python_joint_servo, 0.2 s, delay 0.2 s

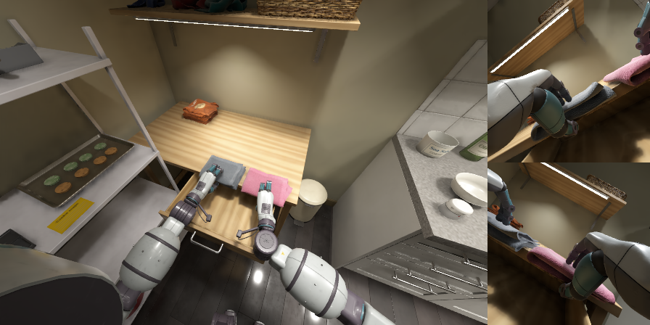R joints 26 29 -64 112 -63 -63 89, 572 8 828, 75 3 -66, 66 2 75, 53, tips 21 22 153, 30 95 155, 6 95 155. L joints -1 22 -5 110 -4 -4 23, 617 251 829, 76 -13 -64, -63 12 -77, 53, tips 21 -21 153, 30 -94 155, 6 -95 155. Torso joints 532. Base. Head 12 48. Camera 151 16 1507, 65 14 -74, 21 -98 0
right.servo_j([0.458, 0.511, -1.119, 1.948, -1.098, -1.108, 1.551])
right.gripper.move(0.053)
right.move_thumb(0.021, 0.022, 0.153)
right.move_index(0.030, 0.095, 0.155)
right.move_middle(0.006, 0.095, 0.155)
left.servo_j([-0.020, 0.393, -0.082, 1.921, -0.068, -0.069, 0.406])
left.gripper.move(0.053)
left.move_thumb(0.021, -0.021, 0.153)
left.move_index(0.030, -0.094, 0.155)
left.move_middle(0.006, -0.095, 0.155)
torso.move(0.532)
base.move(0.000, 0.000, 0.000)
head.move(0.209, 0.837)

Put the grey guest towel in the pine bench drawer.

right.servo_j([0.474, 0.513, -1.127, 1.946, -1.090, -1.114, 1.554])
right.gripper.move(0.039)
right.move_thumb(0.022, 0.034, 0.152)
right.move_index(0.030, 0.086, 0.154)
right.move_middle(0.006, 0.090, 0.154)
left.servo_j([-0.012, 0.395, -0.085, 1.921, -0.066, -0.078, 0.407])
left.gripper.move(0.022)
left.move_thumb(0.023, -0.043, 0.150)
left.move_index(0.030, -0.078, 0.153)
left.move_middle(0.006, -0.087, 0.153)
